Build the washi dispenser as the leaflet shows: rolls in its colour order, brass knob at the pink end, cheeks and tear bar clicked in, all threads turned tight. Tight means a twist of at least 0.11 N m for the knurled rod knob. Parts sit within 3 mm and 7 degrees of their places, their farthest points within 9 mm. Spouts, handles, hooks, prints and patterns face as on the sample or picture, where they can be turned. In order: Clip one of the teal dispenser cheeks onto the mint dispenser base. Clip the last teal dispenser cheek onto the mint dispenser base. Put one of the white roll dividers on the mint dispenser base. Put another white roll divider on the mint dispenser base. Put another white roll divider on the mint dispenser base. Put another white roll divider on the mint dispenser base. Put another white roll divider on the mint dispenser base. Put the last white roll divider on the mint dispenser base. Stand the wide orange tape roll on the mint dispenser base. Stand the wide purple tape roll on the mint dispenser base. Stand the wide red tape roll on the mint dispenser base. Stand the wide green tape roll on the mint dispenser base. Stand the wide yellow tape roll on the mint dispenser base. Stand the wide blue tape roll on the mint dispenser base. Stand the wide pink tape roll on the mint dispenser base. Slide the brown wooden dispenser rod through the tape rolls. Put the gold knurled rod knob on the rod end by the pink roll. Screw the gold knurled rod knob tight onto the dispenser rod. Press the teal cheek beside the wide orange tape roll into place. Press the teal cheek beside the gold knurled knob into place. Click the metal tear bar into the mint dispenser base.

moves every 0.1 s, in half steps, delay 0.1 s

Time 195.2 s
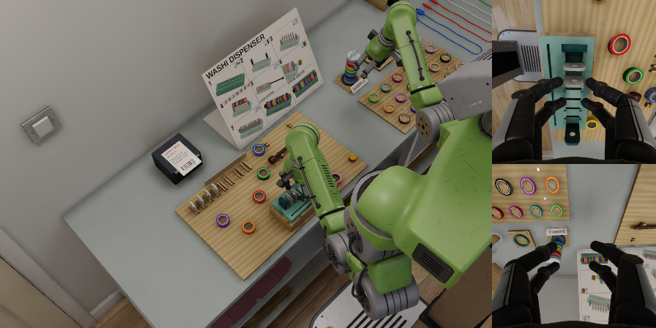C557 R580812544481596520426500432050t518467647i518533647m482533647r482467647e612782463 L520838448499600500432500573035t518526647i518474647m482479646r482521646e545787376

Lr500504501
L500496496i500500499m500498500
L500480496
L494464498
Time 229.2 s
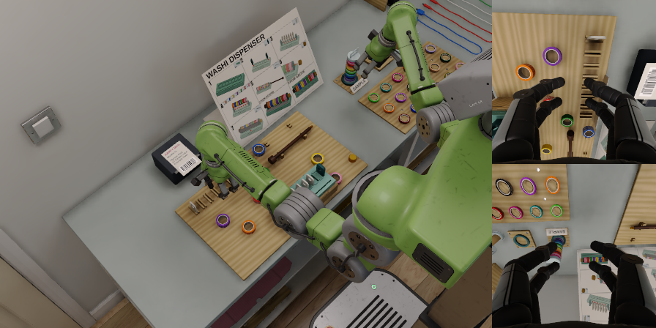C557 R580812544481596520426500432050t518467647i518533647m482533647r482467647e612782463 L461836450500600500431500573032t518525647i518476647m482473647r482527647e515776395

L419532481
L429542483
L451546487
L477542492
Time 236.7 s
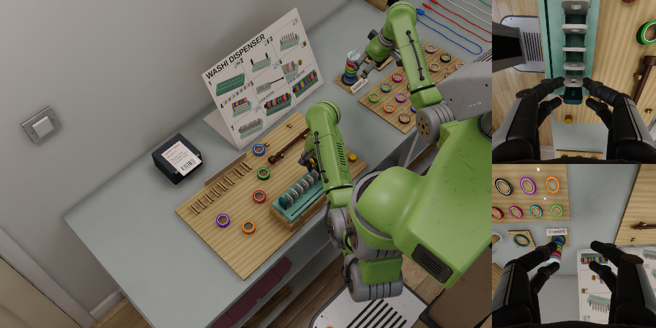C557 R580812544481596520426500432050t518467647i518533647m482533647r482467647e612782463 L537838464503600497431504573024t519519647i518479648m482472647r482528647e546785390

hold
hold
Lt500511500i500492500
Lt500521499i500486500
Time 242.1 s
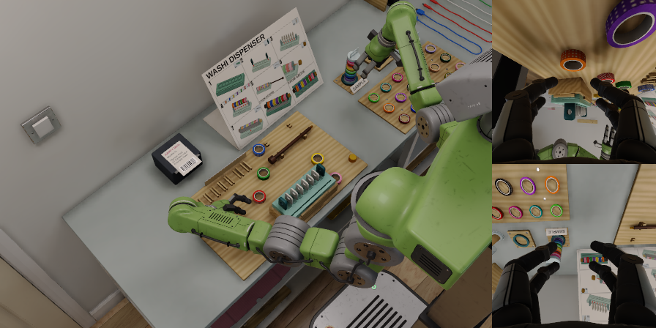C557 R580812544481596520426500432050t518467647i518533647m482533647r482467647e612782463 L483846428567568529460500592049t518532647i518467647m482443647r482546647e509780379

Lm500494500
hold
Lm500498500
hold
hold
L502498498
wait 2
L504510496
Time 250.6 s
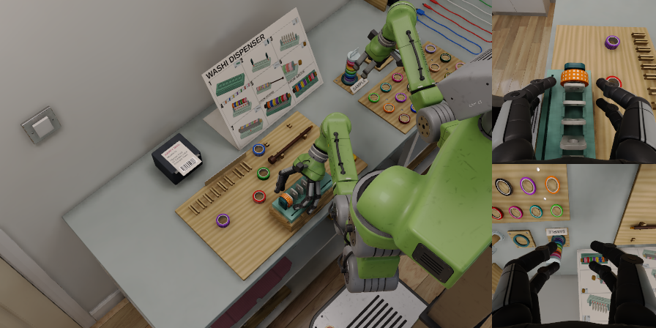C557 R580812544481596520426500432050t518467647i518533647m482533647r482467647e612781463 L514842442450573453431500573059t518540646i518465647m482434647r482546647e549781396

hold
hold
hold
hold
L500478496
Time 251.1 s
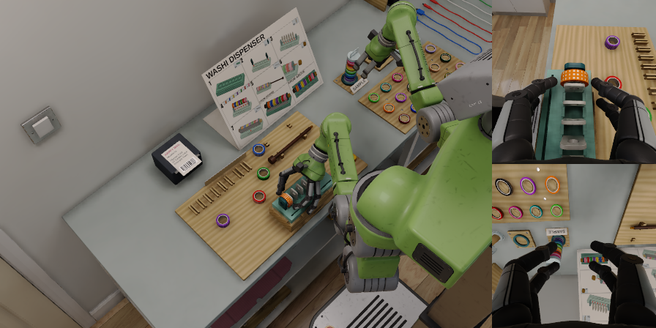C557 R580812544481596520426500432050t518467647i518533647m482533647r482467647e612781463 L514842442450573453431500573051t518533647i518467647m482434647r482546647e549781396

L500458496502498500500
L498442496514490501500
Re500502502 L492436495524480504500e494470476
Re498504502 L483434493536470506500e492472466
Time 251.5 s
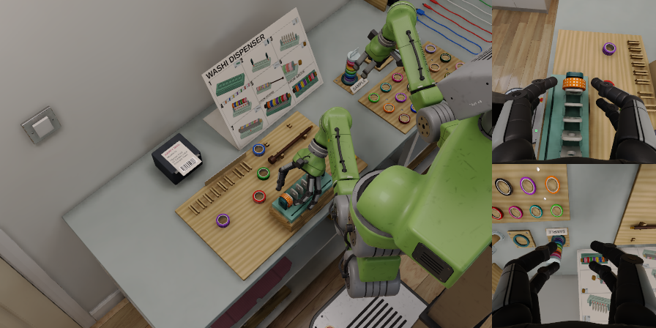C557 R580813544481596520426500432050t518467647i518533647m482533647r482467647e612781463 L514833442452576456428495569051t518533647i518467647m482434647r482546647e548777394

L473438492545462507500
L459452487549458509500
L447464486549456509500
L437482484551458509500
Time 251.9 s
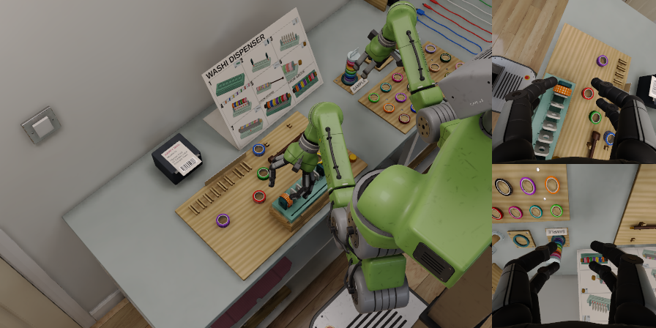C557 R580812544481596520426500432050t518467647i518533647m482533647r482467647e612782463 L507822441458586470414473543051t518533647i518467647m482434647r482546647e547775385

L433500484549458509500
L435514482549458509500
L435520484551458509500
L437526484551460509500
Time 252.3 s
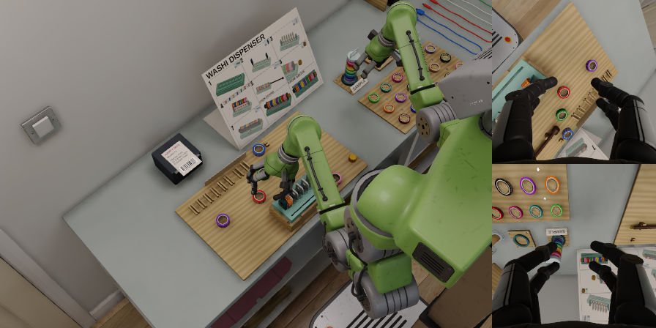C557 R580812544481596520426500432050t518467647i518533647m482533647r482467647e612782463 L494823439460591489408460502051t518533647i518467647m482434647r482546647e545785377

L439530484551458509500
L441534484551458509500
L443536484551458509500
L443538486551458511500
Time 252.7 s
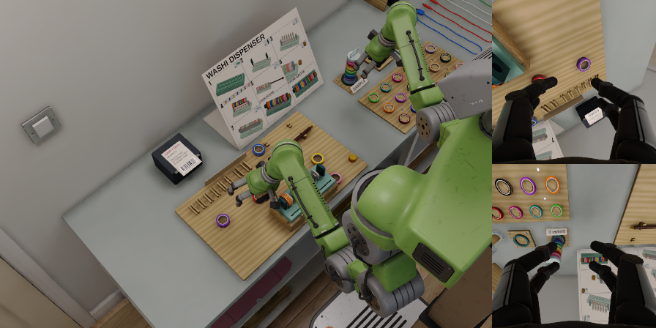C557 R580812544481596520426500432050t518467647i518533647m482533647r482467647e612782463 L481830437456589510416462461051t518533647i518467647m482434647r482546647e546795368

L445540486551458511500
L445542486551458509500
L447544488551460509500
L451542489549462509500
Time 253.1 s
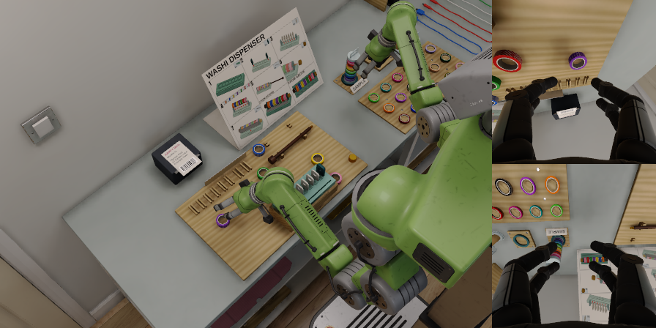C557 R580812544481596520426500432050t518467647i518533647m482533647r482467647e612782463 L469838435446580525435479427051t518533647i518467647m482434647r482546647e550800360

L459538489543466509500
L469530492530474506500
L480520495520484505500
L490510497510492503500
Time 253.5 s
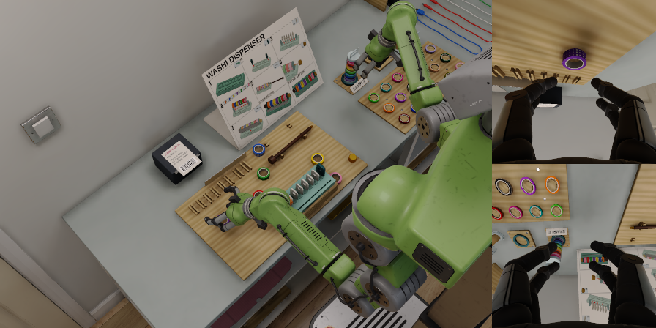C557 R580812544481596520426500432050t518467647i518533647m482533647r482467647e612782463 L461845434436570532453498412051t518533647i518467647m482434647r482546647e553803357

hold
hold
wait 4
L500500500
hold
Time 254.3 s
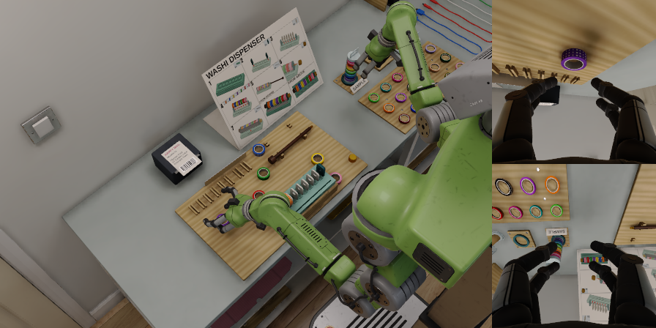C557 R580812544481596520426500432050t518467647i518533647m482533647r482467647e612782463 L460846434435568533455500411051t518533647i518467647m482434647r482546647e554803357

hold
hold
L502512500e498514500
L502524500
L502530500
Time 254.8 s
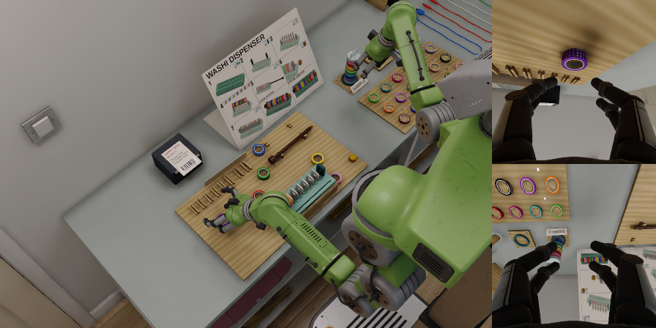C557 R580812544481596520426500432050t518467647i518533647m482533647r482467647e612782463 L460846434435568533455500411051t518533647i518467647m482434647r482546647e554804357

L500526500
L502526498
L502520498
L502512498
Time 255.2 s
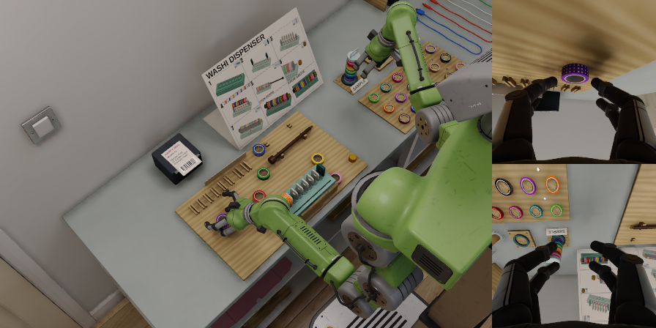C557 R580812544481596520426500432050t518467647i518533647m482533647r482467647e612783464 L460853434435568533455500411051t518533647i518467647m482434647r482546647e553806357

hold
L500500498
hold
Lt500493499i500509499
Li500510499
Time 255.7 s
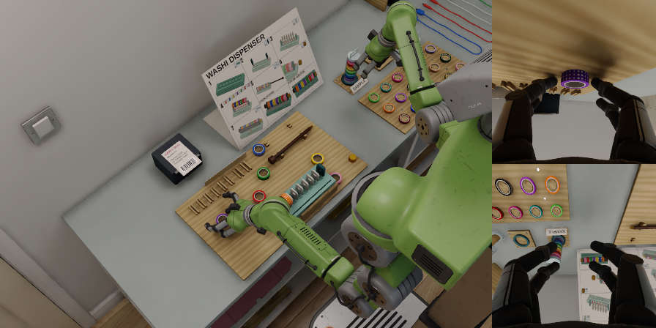C557 R580812544481596520426500432050t518467647i518533647m482533647r482467647e612783464 L460854434435568533455500411051t518533647i518467647m482434647r482546647e553806357

hold
Lt500497500i500506500
Lt500495500i500509500
Lt500493500
Lt500491499i500511498
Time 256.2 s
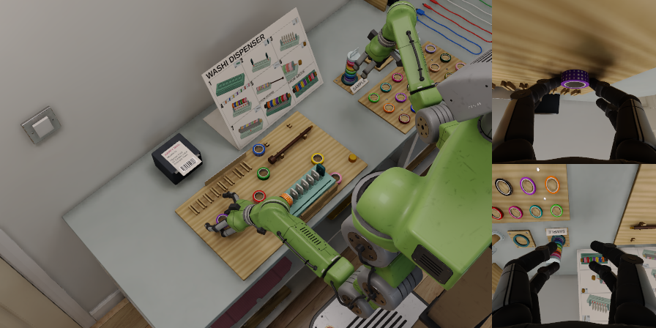C557 R580812544481596520426500432050t518467647i518533647m482533647r482467647e612783464 L460854434435568533455500411038t518528647i518474648m482434647r482546647e553806357

Lt500489498i500513497
Lt500488497
Lt500488496
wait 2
L502482500498502500500
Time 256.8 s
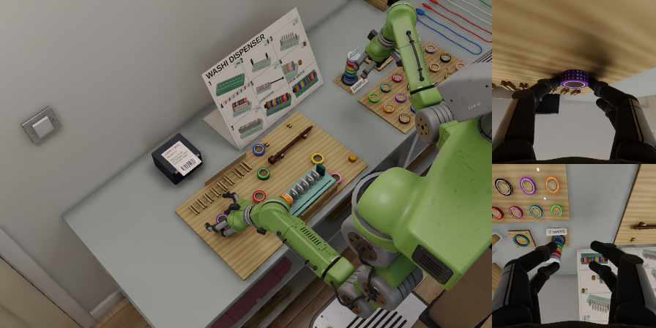C557 R580812544481596520426500432050t518467647i518533647m482533647r482467647e612783464 L460854434435568533455500411037t518526647i518474648m482434647r482546647e553806357

L504462500492506499500
L510444503480516497500
L518436507468528494500
L531434510457536493500
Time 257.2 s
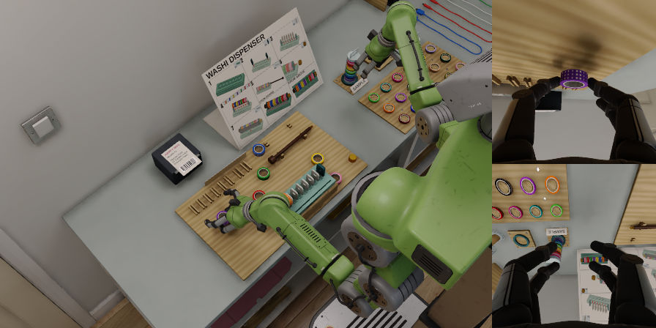C557 R580812544481596520426500432050t518467647i518533647m482533647r482467647e612783464 L461848434437571532450494413037t518526647i518473648m482434647r482546647e553805358

L543436513453540493500
L555444518451540491500
L561450520449540491500
L566458524449540491500
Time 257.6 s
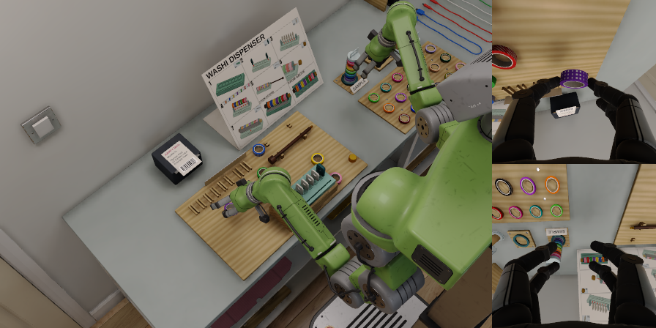C557 R580812544481596520426500432050t518467647i518533647m482533647r482467647e612783464 L470836437448582523429473435037t518526647i518473648m482434647r482546647e548802363

L570462523449542491500
L572468523449540491500
L574472525449540491500
L576478527451540491500
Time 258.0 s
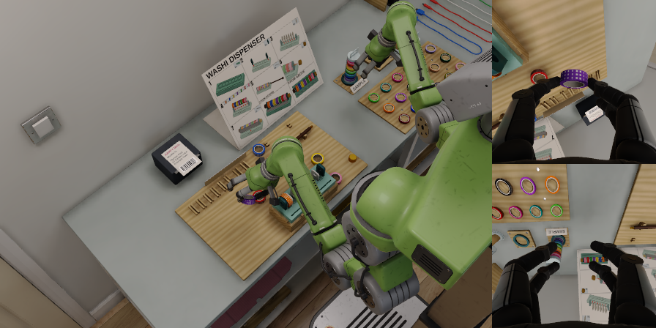C557 R580812544481596520426500432050t518467647i518533647m482533647r482467647e612783464 L484828441456590506413460470037t518526647i518473648m482434647r482546647e544796372

L576480527451542491500
L578486525451540491500
L578490525451540491500
L578494525451540491500
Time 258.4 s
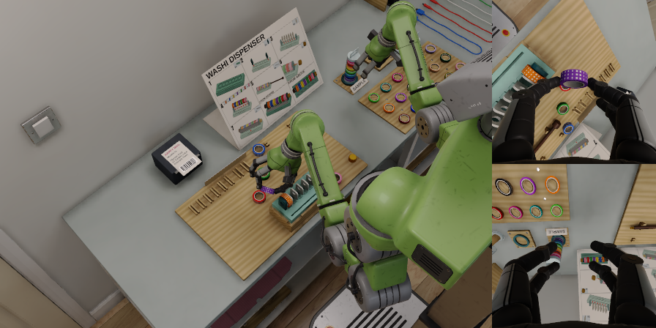C557 R580812544481596520426500432050t518467647i518533647m482533647r482467647e612783464 L500824446459590486409461511037t518526647i518473648m482434647r482546647e544787383

L578500523451540491500
L576508523451540491500
L572518521451540491500
Re500502502 L561528516455536493500e524460565
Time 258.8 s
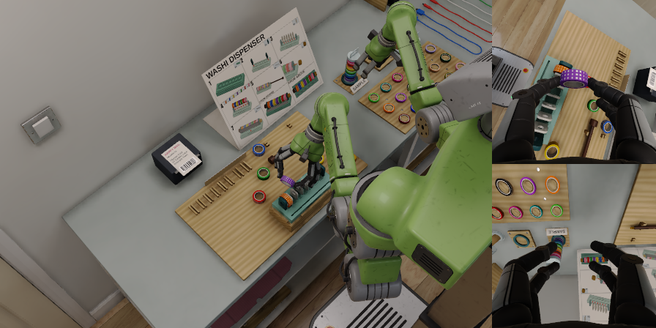C557 R580812544481596520426500432050t518467647i518533647m482533647r482467647e612783464 L516824451457584467416476548037t518526647i518473648m482434647r482546647e548776395

L547536511461532493500
L530534506472524494500
L518524503482516495500
L508512497492508497500
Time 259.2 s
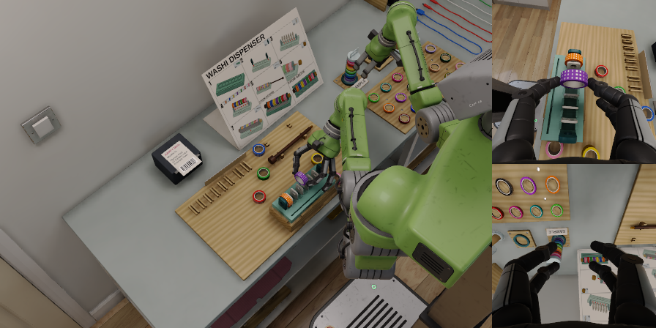C557 R580812545481596520426500432050t518467647i518533647m482533647r482467647e612783464 L526830454451574454429496570037t518526647i518473648m482434647r482546647e552770407

hold
L500500496
hold
hold
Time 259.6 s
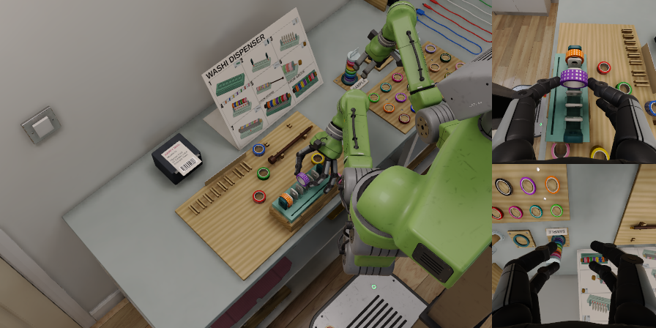C557 R580812544481596520426500432050t518467647i518533647m482533647r482467647e612783464 L527832454451573453431500573037t518526647i518473648m482434647r482546647e553770408

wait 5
L500498496
hold
L500498496
hold
hold
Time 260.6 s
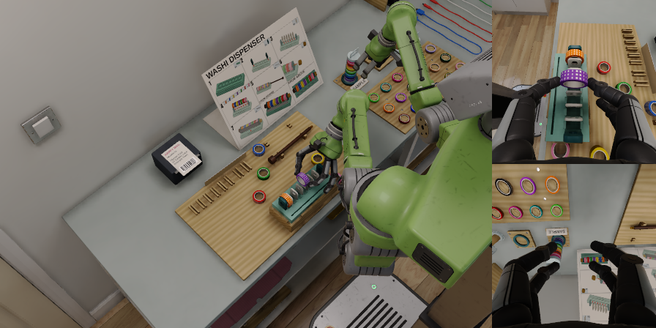C557 R580812544481596520426500432050t518467647i518533647m482533647r482467647e612783464 L527832454451573453431500573037t518526647i518473648m482434647r482546647e553770408

L500508498
L500518498
L500524498
L500526498
L498526496
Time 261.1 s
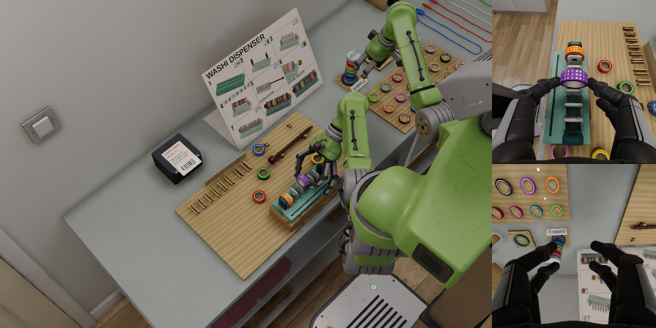C557 R580812544481596520426500432050t518467647i518533647m482533647r482467647e612783464 L527835454451573453431500573037t518526647i518473648m482434647r482546647e553772408

L500524496
L500520496
L500518498
hold
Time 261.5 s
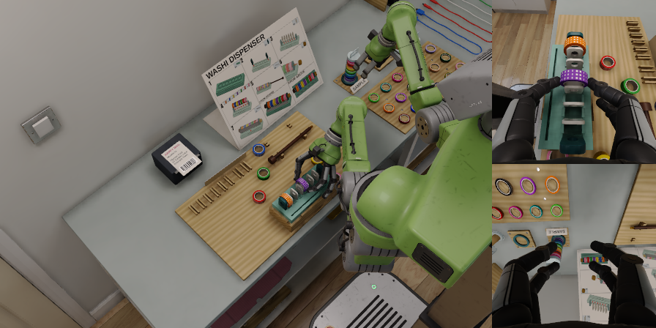C557 R580812544481596520426500432050t518467647i518533647m482533647r482467647e612783464 L527840454451573453431500573037t518526647i518473648m482434647r482546647e553776409

hold
hold
hold
Lt500511500i500491500
Lt500515499
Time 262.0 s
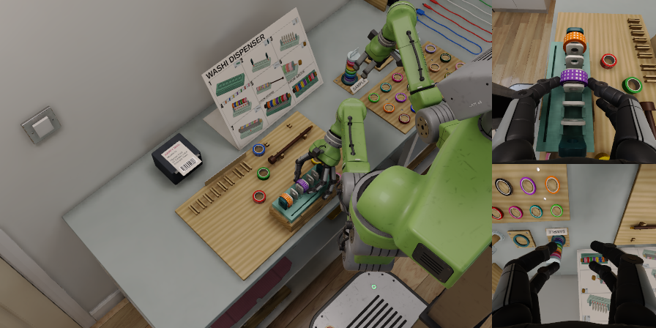C557 R580812544481596520426500432050t518467647i518533647m482533647r482467647e612783464 L527842454451573453431500573037t518526647i518473648m482434647r482546647e553777409

Lt500515499i500490500
Lt500504500i500496499
Lt500495501i500501499
Lt500493501i500503499
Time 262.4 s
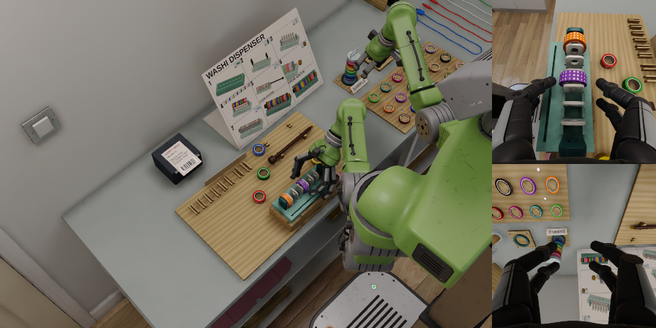C557 R580812544481596520426500432050t518467647i518533647m482533647r482467647e612783464 L527842454451573453431500573060t518541646i518464648m482434647r482546647e553777409

Lt500495500
hold
Li500501499
Lt500499500
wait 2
L500480496
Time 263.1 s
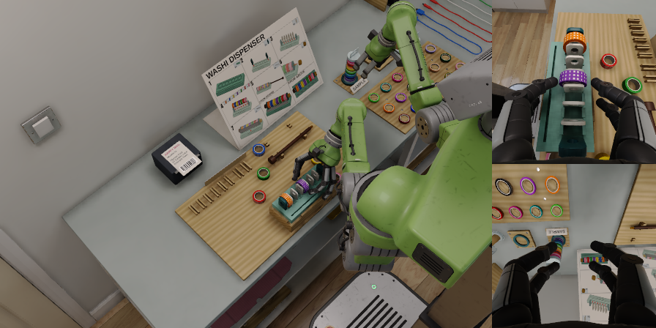C557 R580812544481596520426500432050t518467647i518533647m482533647r482467647e612783464 L527842454451573453431500573049t518533647i518467646m482434647r482546647e553777409

L500460496500498502500
L500450498509490507500
L498450498515480515500
L496452496524468522500
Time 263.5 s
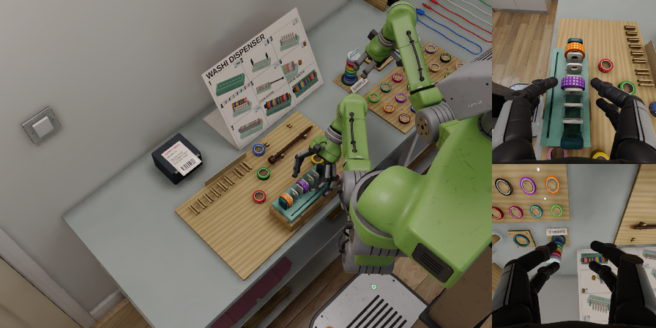C557 R580812544481596520426500432050t518467647i518533647m482533647r482467647e612783464 L526835454450573454429497571049t518533647i518467646m482434647r482546647e553773408

L494454496528458528500
L490458497530454530500
L484458497532454532500
L478464497532456532500
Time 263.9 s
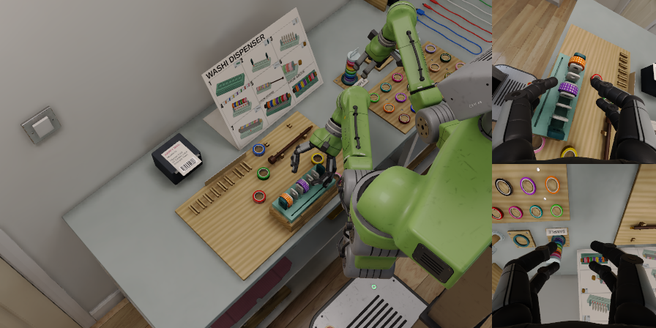C557 R580812544481596520426500432050t518467647i518533647m482533647r482467647e612783464 L525826454450573454416471547049t518533647i518467646m482434647r482546647e553769406

L472470496532454532500
L466478496532454532500
L462488497532456532500
L460498497532456530500
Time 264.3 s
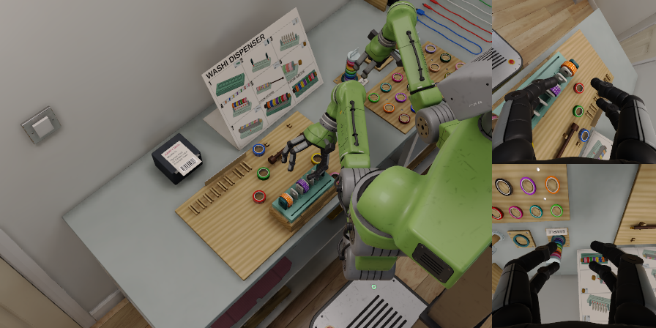C557 R580812544481596520426500432050t518467647i518533647m482533647r482467647e612783464 L520820454448572455417445508049t518533647i518467646m482434647r482546647e551767406

Re500502502 L460504497532454530500e486508503
L458510497532454532500e486504505
L460516497532456532500e486512505
Re500496500 L462520495532456532500e486522503
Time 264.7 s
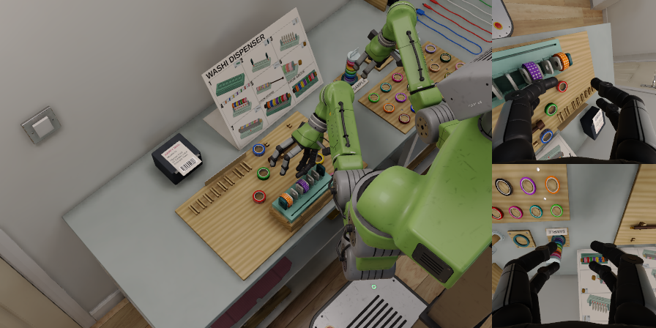C557 R580812544481596520426500432050t518467647i518533647m482533647r482467647e612783464 L511820454447571454434431469049t518533647i518467646m482434647r482546647e548769406

Re500490500 L464522496532456532500e486526505
L464522496534454532500
L464526496534454532500
L464526496534456532500
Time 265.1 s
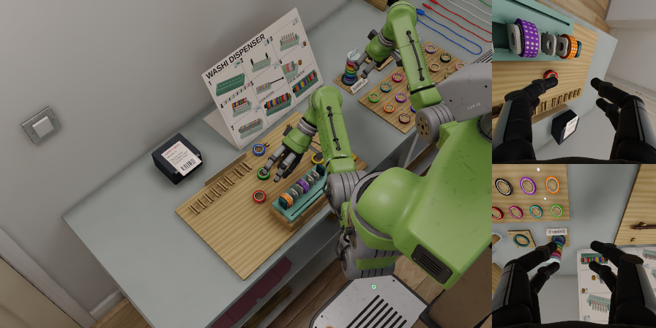C557 R580813544481596520427500432050t518467647i518533647m482533647r482467647e612782463 L503825454446570453465431437049t518533647i518467646m482434647r482546647e545774407

L468528498532456532500
L470530496532456532500
L468530496534456532500
L470532496534456532500
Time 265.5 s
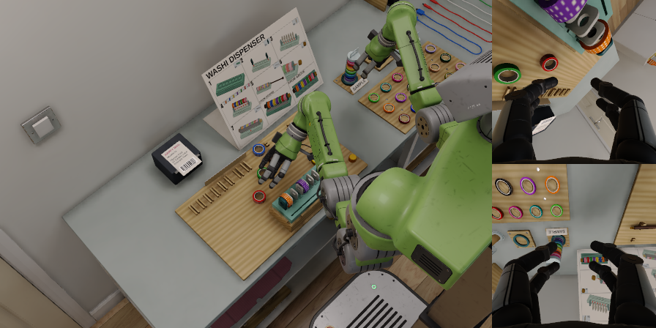C557 R580812544481596520426500432050t518467647i518533647m482533647r482467647e612782463 L496831454446569452504445417049t518533647i518467646m482434647r482546647e542781408

L472530498534456532500
L474532498534456532500e487512511
L474534496534456532500
L478532495532460528500
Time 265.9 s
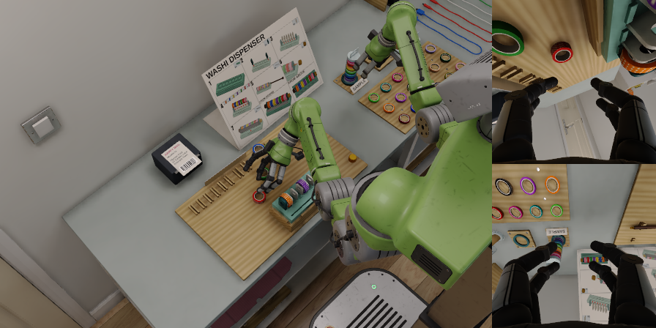C557 R580812544481596520426500432050t518467647i518533647m482533647r482467647e612782463 L490838454446568451542471414049t518533647i518467646m482434647r482546647e540786410

L484528497528464524500
L490522499521472519500
L494516496513482513500
L496506496507492508500
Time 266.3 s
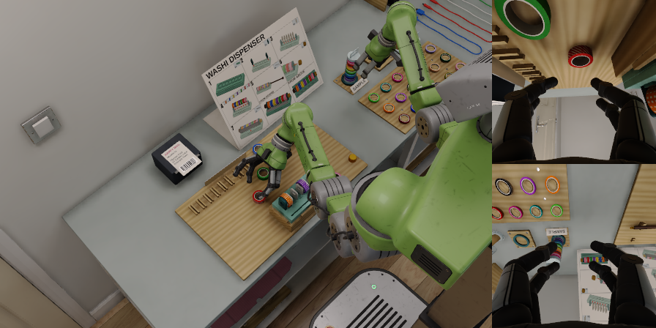C557 R580812544481596520426500432050t518467647i518533647m482533647r482467647e612783463 L486844454447568450566496425049t518533647i518467646m482434647r482546647e538788412

L500500498504498502500
hold
hold
L500498496t500510500i500509500m500505500r500509500
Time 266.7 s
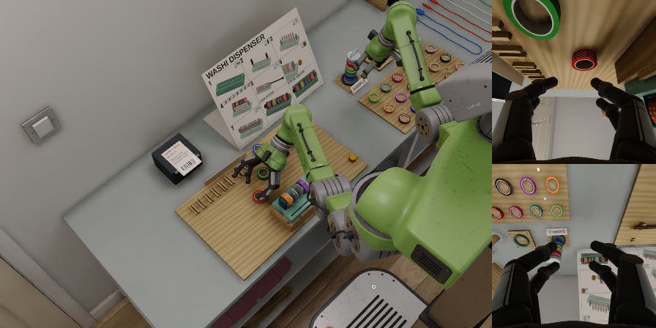C557 R580812544481596520426500432050t518467647i518533647m482533647r482467647e612783463 L486846454447568450569500427049t518533647i518467646m482434647r482546647e537788412

Lt500515500i500507501m500508501r500510500
Li500507501m500508501r500509500
Li500508500m500507500r500507500
Li500509500m500505500r500506500
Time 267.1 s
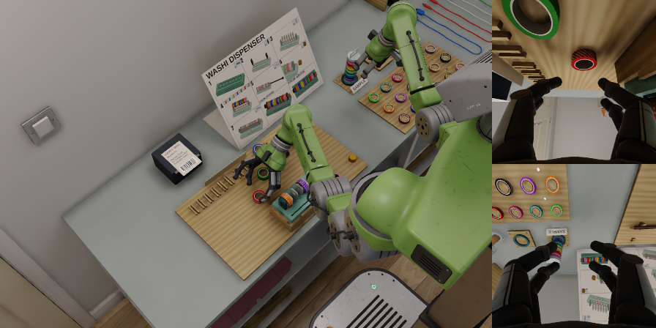C557 R580812544481596520426500432050t518467647i518533647m482533647r482467647e612783463 L486846454447568450569500427056t518546647i518474647m482441647r482555647e537788411

Li500507499m500505499
Lm500504500
Lm500503500
Li500501500
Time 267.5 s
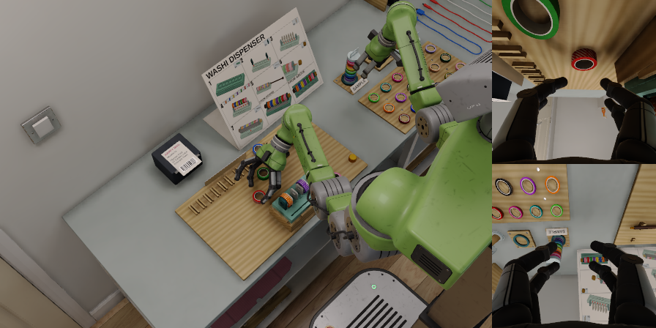C557 R580812544481596520426500432050t518467647i518533647m482533647r482467647e612783463 L486845454447568450569500427048t518547647i518483646m482448647r482561647e537788411

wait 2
L500512496
L500524496
L500530496
L500530498
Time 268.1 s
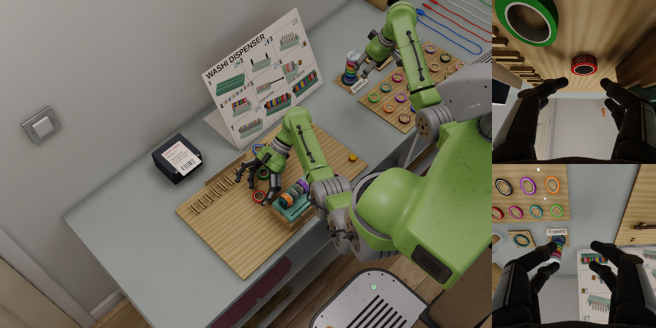C557 R580812544481596520426500432050t518467647i518533647m482533647r482467647e612783463 L486849454447568450569500427048t518548647i518484647m482449647r482561647e537788412

L502526498
L502520498
L502512496
hold
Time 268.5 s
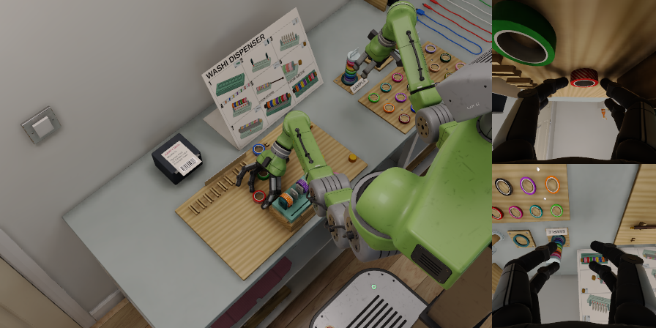C557 R580812544481596520426500432050t518467647i518533647m482533647r482467647e612783463 L486854454447568450569500427048t518548647i518484647m482449647r482561647e537788413

hold
hold
Lt500493500i500506501
hold
Lt500495500i500507500
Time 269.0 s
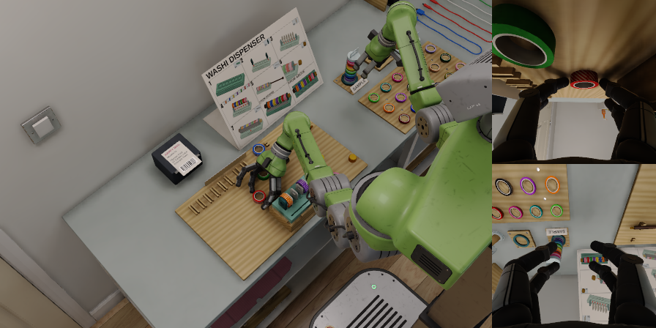C557 R580812544481596520426500432050t518467647i518533647m482533647r482467647e612783463 L486854454447568450569500427042t518544647i518486647m482449647r482561647e537788413

Li500508499
Lt500496500i500510497
Lt500495500
Lt500493499
Lt500491499
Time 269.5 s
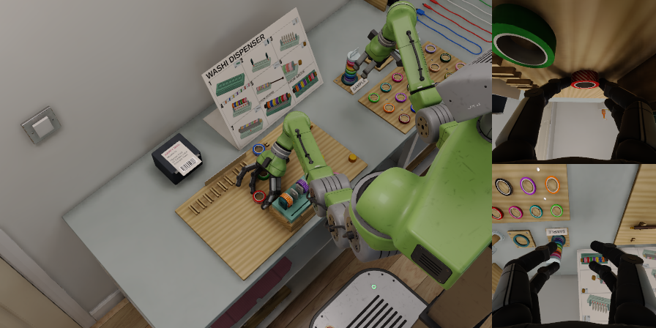C557 R580812544481596520426500432050t518467647i518533647m482533647r482467647e612783463 L486854454447568450569500427038t518543647i518489648m482449647r482561647e537788413

Lt500490499
Lt500489499
hold
hold
L498480498
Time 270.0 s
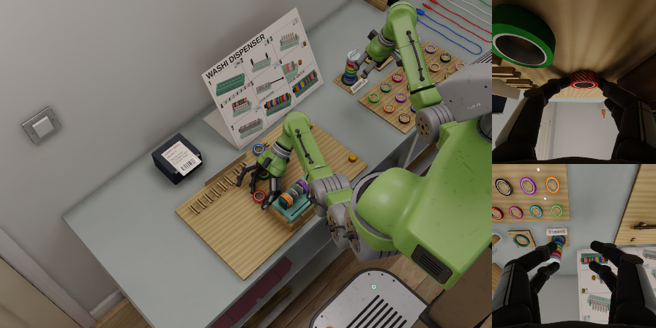C557 R580812544481596520426500432050t518467647i518533647m482533647r482467647e612783463 L486854454447568450569500427037t518541647i518488648m482449647r482561647e537788413

L498460498
L500444498496506496500
L504442496487516489500
L508444497479528481500
